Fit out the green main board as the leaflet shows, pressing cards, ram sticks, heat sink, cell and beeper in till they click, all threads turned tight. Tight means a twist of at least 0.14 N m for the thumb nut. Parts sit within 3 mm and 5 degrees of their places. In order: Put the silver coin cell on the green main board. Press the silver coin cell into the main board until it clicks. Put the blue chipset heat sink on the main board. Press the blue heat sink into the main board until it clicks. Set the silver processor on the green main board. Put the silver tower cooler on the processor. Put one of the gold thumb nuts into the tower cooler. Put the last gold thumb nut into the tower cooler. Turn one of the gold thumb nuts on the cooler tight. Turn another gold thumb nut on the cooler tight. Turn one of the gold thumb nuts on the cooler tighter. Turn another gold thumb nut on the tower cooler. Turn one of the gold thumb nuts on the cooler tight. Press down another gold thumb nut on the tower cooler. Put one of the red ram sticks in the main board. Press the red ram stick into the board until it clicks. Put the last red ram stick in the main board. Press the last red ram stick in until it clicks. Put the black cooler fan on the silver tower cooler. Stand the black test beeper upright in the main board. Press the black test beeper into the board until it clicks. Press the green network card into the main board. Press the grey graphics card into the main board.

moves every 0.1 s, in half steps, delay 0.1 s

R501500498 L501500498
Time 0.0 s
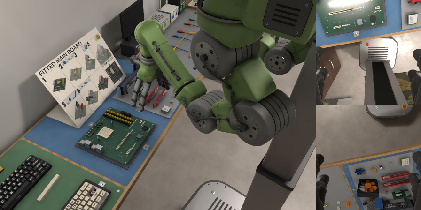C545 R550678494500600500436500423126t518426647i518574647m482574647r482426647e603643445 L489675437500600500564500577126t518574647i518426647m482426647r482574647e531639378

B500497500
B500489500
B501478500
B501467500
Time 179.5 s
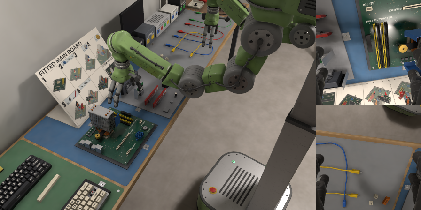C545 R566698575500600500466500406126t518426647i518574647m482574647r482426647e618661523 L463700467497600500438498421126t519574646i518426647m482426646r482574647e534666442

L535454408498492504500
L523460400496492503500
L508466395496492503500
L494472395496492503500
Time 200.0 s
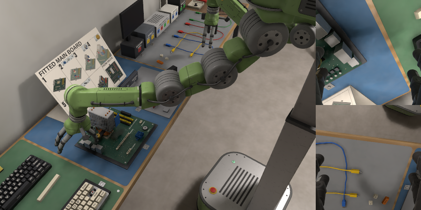C545 R566698574500600500467500406126t518426647i518574647m482574647r482426647e617661523 L414721421477597504415482450126t519574646i518426647m482426646r482573647e506657423

hold
hold
L503496499
L504492497
L504490497
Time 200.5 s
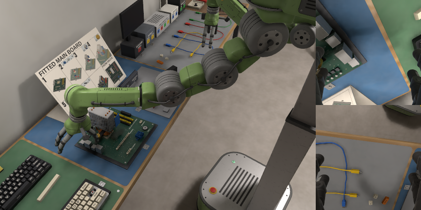C545 R566698574500600500467500406126t518426647i518574647m482574647r482426647e617661523 L415720420477597504415482450126t519574646i518426647m482426646r482573647e507657423

L504492497
hold
hold
hold
L503498499500496500500
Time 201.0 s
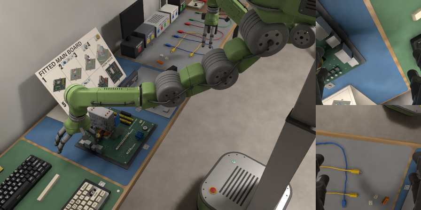C545 R566698574500600500467500406126t518426647i518574647m482574647r482426647e617661523 L415720420477597504416482450126t519574646i518426647m482426646r482573647e507657423

L503498495500490500500
L502498492500480500500
L503498488500472500500
L504500487500470500500
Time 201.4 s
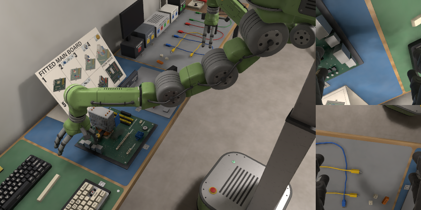C545 R566698574500600500467500406126t518426647i518574647m482574647r482426647e617661523 L415720418477597500425482437126t519574646i518426647m482426646r482573647e507657423

L502500486502468501500
L502498487502468501500
L502498487500470500500
L503500490500478500500
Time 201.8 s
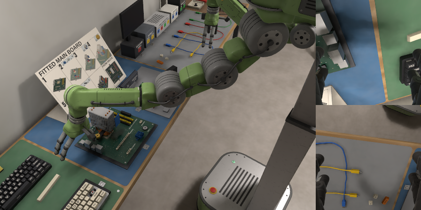C545 R566698574500600500467500406126t518426647i518574647m482574647r482426647e617661523 L414721415477597496441483421126t519574646i518426647m482426646r482573647e506657423

L503500495500486500500
L504498497
hold
hold
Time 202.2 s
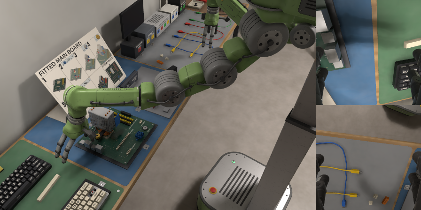C545 R566698574500600500467500406126t518426647i518574647m482574647r482426647e617661523 L414721414477597495444483419126t519574646i518426647m482426646r482573647e506656423

hold
L527500500498502499500
L547502503496506498500
L539502507498506499500
L515500511
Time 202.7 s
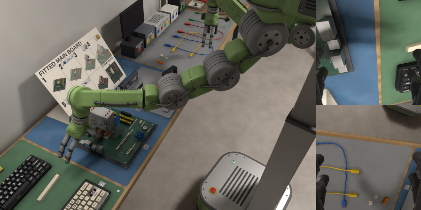C545 R566698574500600500467500406126t518426647i518574647m482574647r482426647e617661523 L420721414478597494442482421126t519574646i518426647m482426646r482573647e512662423

L496500518
L488502525
L483498525
L481498526
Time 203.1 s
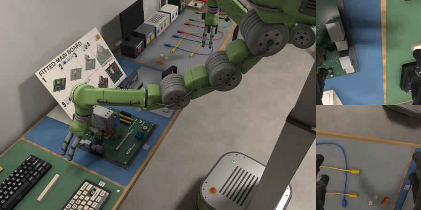C545 R566698574500600500467500406126t518426647i518574647m482574647r482426647e617661523 L420722417479598494441482422126t519574646i518427647m482426646r482573647e509660425

L476498526
L473500529
L469500527
L467500527i500501500
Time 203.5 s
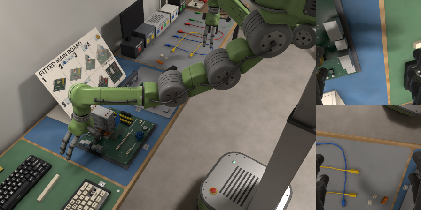C545 R567698573500600501467500406126t518426647i518574647m482574647r482426647e617661523 L418722418481598494435483426126t519574646i518425646m482426646r482573647e506656425

L466498526
L466498526i500504501
Li500506503
Li500509504
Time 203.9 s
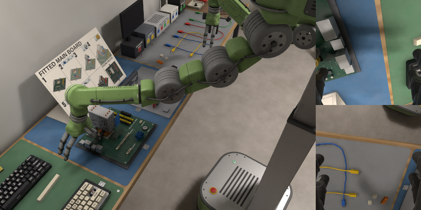C545 R567698573500600501467500406126t518426647i518574647m482574647r482426647e617661523 L417723417482598495433483428126t519574646i518420643m482426646r482573647e503653425

Li500511505
Li500513505
Li500514505
L471494524i500515506
L469494518i500516506
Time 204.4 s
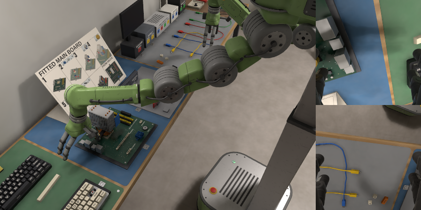C545 R567698574500600501467500406126t518426647i518574647m482574647r482426647e617661523 L416723417482598495432484429126t519574646i518420643m482426646r482573647e503653425

L466494515i500518507
L465492512i500520508
Li500524509
Li500527510
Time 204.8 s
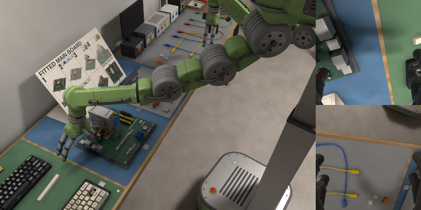C545 R567698574500600500467500406126t518426647i518574647m482574647r482426647e617661523 L415724416482598495432484429126t519574646i518415641m482426646r482573647e502651424

Li500531511
Li500533511
L471490519i500535511
L471490515i500537511
L468490511i500539511
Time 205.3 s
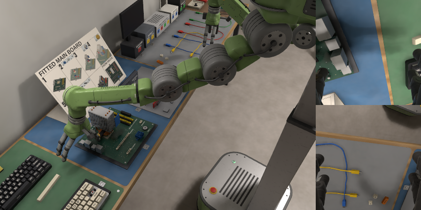C545 R567698574500600500467500406126t518426647i518574647m482574647r482426647e617661523 L416723416482598495432484428126t519574646i518416642m482426646r482573647e502651424

L468490507i500542511
L471492506i500542510
L496508498i500502501
Li500493499
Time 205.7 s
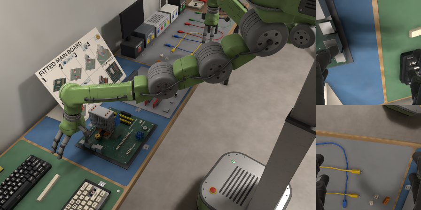C545 R566699575501600500466500406126t518426647i518574647m482574647r482426647e617661523 L410721418479598495439483423110t519574646i518448652m482426646r482573647e500649424

Li500487498
Li500484497
Li500482496
L507506503i500483495
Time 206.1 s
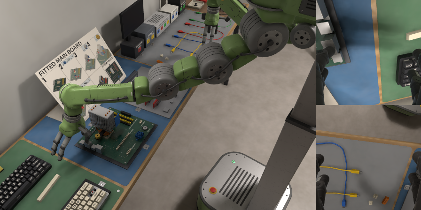C545 R566698574500600500467500406126t518426647i518574647m482574647r482426647e617661523 L411721417478597495441483421124t519574646i518434650m482426646r482573647e501650424

L508504506i500485494
L514496493i500491496
L523492480i500498499
L531494477i500502501
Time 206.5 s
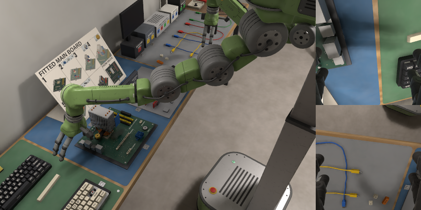C545 R566699575500600500467500406126t518426647i518574647m482574647r482426647e617661523 L413722416478597494442482421126t519574646i518423645m482426646r482573647e504654423

L535498483500500500500i500504501
L536498495i500503501
L532498507
L521500512
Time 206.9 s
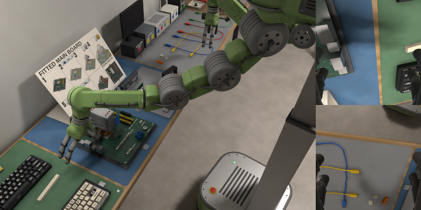C545 R566698574500600500467500406126t518426647i518574647m482574647r482426647e617661523 L420721414478597494442482421126t519574646i518426646m482426646r482573647e511661423

L507500514
L495498520
L491500524
L486498524
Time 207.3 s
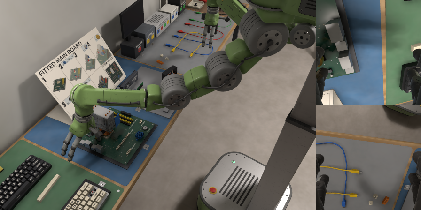C545 R566698574500600500467500406126t518426647i518574647m482574647r482426647e617661523 L419722417479598494441482422126t519574646i518427647m482426646r482573647e510661424

L481498526
L476500526
L472500526i500499500
L470500526
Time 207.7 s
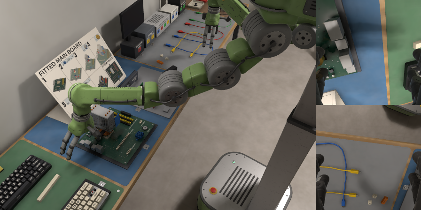C545 R567698573500600501467500406126t518426647i518574647m482574647r482426647e617661523 L418722418481598494436483425126t519574646i518425646m482426646r482573647e506657425

L467500527
L466500524
L466498524i500503501
Li500506502
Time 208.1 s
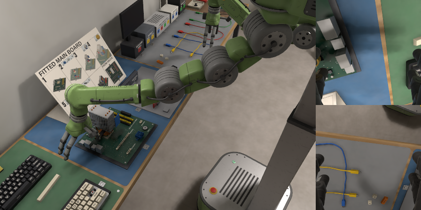C545 R567698573500600501467500406126t518426647i518574647m482574647r482426647e617661523 L416723417482598494433484428126t519574646i518420644m482426646r482573647e503653425

Li500508503
Li500510504
Li500511505
L474496527i500512505
L471496524i500513506
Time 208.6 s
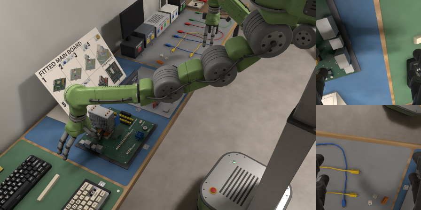C545 R567698574500600501467500406126t518426647i518574647m482574647r482426647e617661523 L416723418482598495432484429126t519574646i518420644m482426646r482573647e503653425

L469496518i500515506
L469494514i500517507
L468494511i500520508
Li500522508
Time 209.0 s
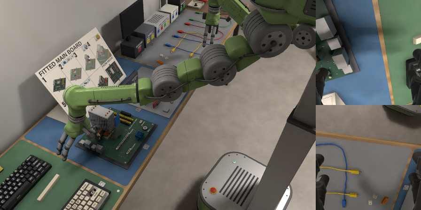C545 R567698574500600500467500406126t518426647i518574647m482574647r482426647e617661523 L415723416482598495432484428126t519574646i518416642m482426646r482573647e502651424

Li500526509
Li500529510
Li500531510
Li500533510
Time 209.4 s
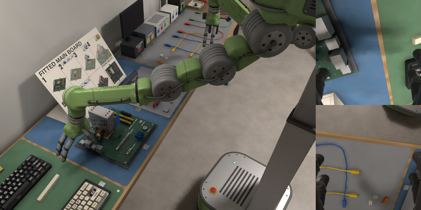C545 R567698574500600500467500406126t518426647i518574647m482574647r482426647e617661523 L415723416482598495432484428126t519574646i518416642m482426646r482573647e502651424

L472492518i500535510
L487502505i500508502
L501502494i500490498
L505502489i500486497
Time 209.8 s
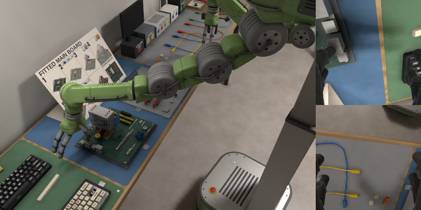C545 R565699575501600500466500406126t518426647i518574647m482574647r482426647e617661523 L410722420479598495439483423116t519574646i518442651m482426646r482573647e500650425

Li500485496
Li500486496
Li500490496
Li500497499
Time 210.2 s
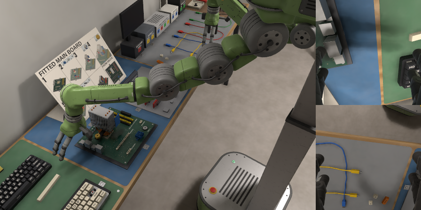C545 R566698574500600500467500406126t518426647i518574647m482574647r482426647e617661523 L411723417478598495441483421126t519574646i518425647m482426646r482573647e501651424

Li500502500
L504494500
L506492496
L513492486
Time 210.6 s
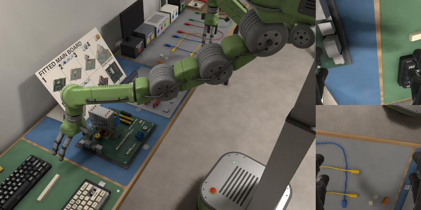C545 R566698575500600500467500406126t518426647i518574647m482574647r482426647e617661523 L411722418478597494441482421126t519574646i518426646m482426646r482573647e502651424

L522492477
L530494479
L536498486
L535498497
